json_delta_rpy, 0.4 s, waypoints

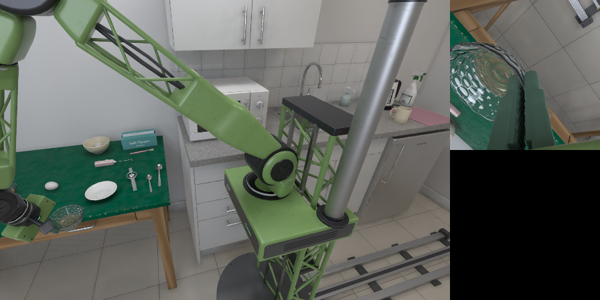R 740 -34 954, -18 -38 -91, 41 81 -42, 4. Base. Camera 386 563 1519, -25 -83 -50, -96 28 1

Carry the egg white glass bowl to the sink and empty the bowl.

{"arm": {"position": {"x": -58.8, "y": 123.8, "z": 21.8}, "rotation": {"roll": -0.1, "pitch": 0.5, "yaw": -10.3}, "grip": 0.00}}
